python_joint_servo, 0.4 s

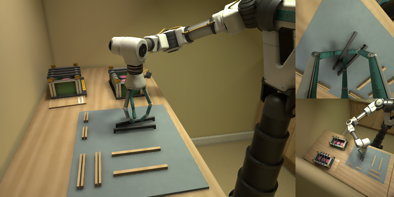R joints 53 47 -55 98 -114 98 126, 502 -210 38, 0 0 -100, -8 100 0, 26, tips 0 -19 199, 17 10 199, -16 9 199. Torso joints 421. Base. Camera 683 558 521, -26 -86 -44, -96 28 1
arm.servo_j([0.923, 0.824, -0.957, 1.705, -1.989, 1.715, 2.207])
arm.gripper.move(0.026)
arm.move_thumb(0.000, -0.019, 0.199)
arm.move_index(0.017, 0.010, 0.199)
arm.move_middle(-0.016, 0.009, 0.199)
torso.move(0.421)
base.move(0.000, 0.000, 0.000)

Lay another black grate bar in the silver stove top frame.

arm.servo_j([0.909, 0.822, -0.963, 1.698, -2.001, 1.695, 2.202])
arm.gripper.move(0.014)
arm.move_thumb(0.000, -0.014, 0.199)
arm.move_index(0.013, 0.007, 0.199)
arm.move_middle(-0.011, 0.007, 0.199)
